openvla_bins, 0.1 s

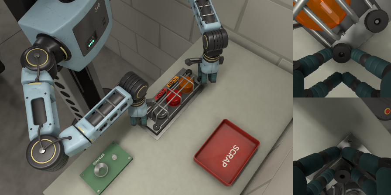R -27 74 970, 5 50 87, -6 -86 50, 1, tips 19 -10 128, 19 7 127, -19 18 131, -19 -18 131. L 237 -80 1042, 5 50 87, -6 -86 50, 20, tips 18 17 130, 19 -19 131, -19 -6 128, -19 6 128. Base. Camera 927, -5 -50 -87

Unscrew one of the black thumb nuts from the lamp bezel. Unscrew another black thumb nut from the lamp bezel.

130 130 127 126 106 91 0 128 128 128 128 128 128 128 128 128 128 128 128 126 126 129 126 107 90 12 128 127 128 128 128 128 128 128 128 128 128 128 128 128 128
